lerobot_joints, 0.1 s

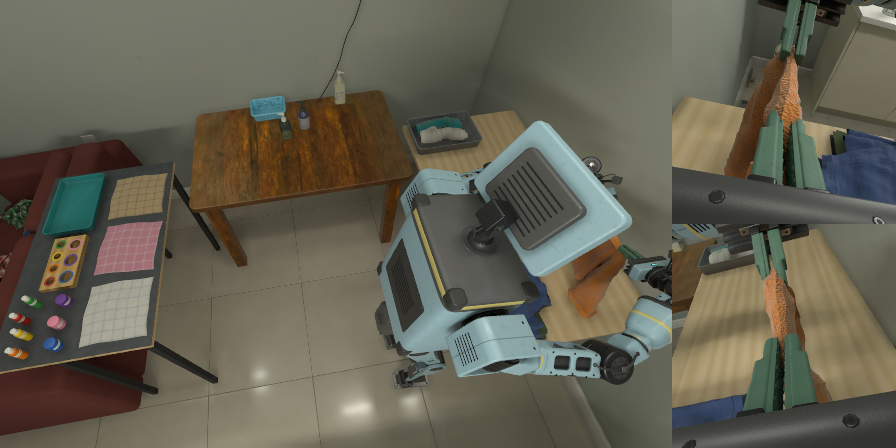R joints 82 15 -53 55 -65 68 -65, 609 6 1136, 2 93 -38, 100 -1 2, 4. L joints 80 26 -48 55 -61 79 -70, 608 115 1133, 1 -92 -38, -100 -1 0, 5. Torso joints 505. Base. Camera -399 -425 2207, 5 55 -83, 99 -15 -4
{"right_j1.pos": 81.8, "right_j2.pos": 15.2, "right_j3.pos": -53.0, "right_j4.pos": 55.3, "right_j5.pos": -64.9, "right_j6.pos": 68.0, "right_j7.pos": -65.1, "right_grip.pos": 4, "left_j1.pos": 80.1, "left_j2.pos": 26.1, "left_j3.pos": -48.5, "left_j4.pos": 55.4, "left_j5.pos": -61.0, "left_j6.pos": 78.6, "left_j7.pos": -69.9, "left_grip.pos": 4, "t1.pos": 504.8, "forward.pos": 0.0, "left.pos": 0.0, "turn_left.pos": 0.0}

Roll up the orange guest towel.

{"right_j1.pos": 82.0, "right_j2.pos": 15.1, "right_j3.pos": -53.1, "right_j4.pos": 55.2, "right_j5.pos": -65.0, "right_j6.pos": 68.0, "right_j7.pos": -64.9, "right_grip.pos": 0, "left_j1.pos": 80.0, "left_j2.pos": 26.4, "left_j3.pos": -48.3, "left_j4.pos": 55.2, "left_j5.pos": -60.8, "left_j6.pos": 78.9, "left_j7.pos": -70.3, "left_grip.pos": 0, "t1.pos": 504.8, "forward.pos": 0.0, "left.pos": 5.9, "turn_left.pos": 0.0}
